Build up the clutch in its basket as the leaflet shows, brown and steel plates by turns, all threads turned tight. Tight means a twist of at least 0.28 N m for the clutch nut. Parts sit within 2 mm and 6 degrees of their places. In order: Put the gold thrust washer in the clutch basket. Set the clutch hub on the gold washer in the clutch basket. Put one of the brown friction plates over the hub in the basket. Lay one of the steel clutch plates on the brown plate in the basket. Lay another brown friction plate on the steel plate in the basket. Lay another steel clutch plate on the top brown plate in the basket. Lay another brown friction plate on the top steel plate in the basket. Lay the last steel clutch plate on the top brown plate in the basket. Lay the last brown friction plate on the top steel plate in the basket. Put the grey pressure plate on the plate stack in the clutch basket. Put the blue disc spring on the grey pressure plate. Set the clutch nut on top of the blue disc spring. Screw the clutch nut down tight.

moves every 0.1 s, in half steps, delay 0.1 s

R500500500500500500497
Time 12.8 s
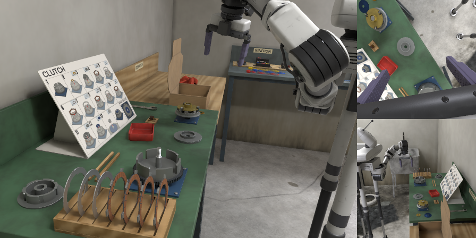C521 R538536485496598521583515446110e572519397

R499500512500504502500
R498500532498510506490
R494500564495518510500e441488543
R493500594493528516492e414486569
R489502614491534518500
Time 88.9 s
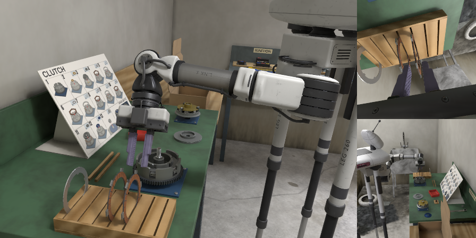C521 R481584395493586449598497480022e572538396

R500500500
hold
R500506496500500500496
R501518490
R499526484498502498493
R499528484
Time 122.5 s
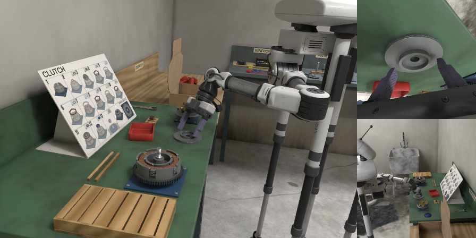C521 R515610507459585467563500422076e608563466

hold
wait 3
R500500500500500500460
R500500500500500500460
R500500500500500500460
R500500500500500500460
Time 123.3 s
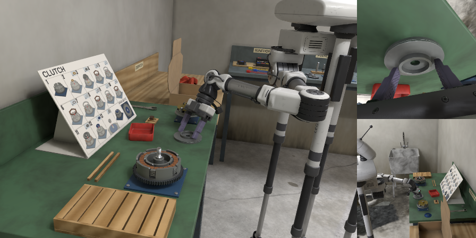C521 R515611506459585467563500422061e609564467

R500500500500500500490
R500500500500500500490
R500488500500500500490
R498468500e500494498
R495440486
R488416463500498500500
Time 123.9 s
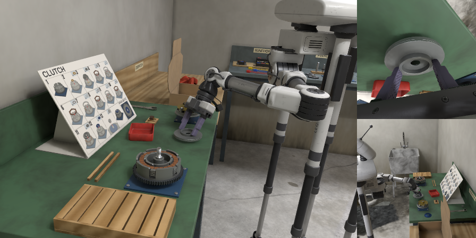C521 R515607506459585467563500422059e608563466

R483402441500496500500
R478398429
R475410416500496502500e514464501
R470428402500494502500e510478501
R466452390e508488500
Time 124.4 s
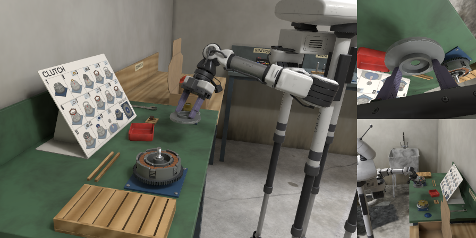C521 R509585490460585466565500424059e611552466

R463474384500496500500e502494500
R463490380498496500500e496504500
R463496378498494502500
R463500378
R461500378500496502500
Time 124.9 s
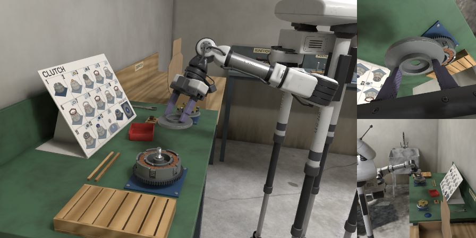C521 R500580460462585465568500427059e611551466

R461502380500496500500
R463502386498496500500
R471510410498496500500
R483522447
R493526480
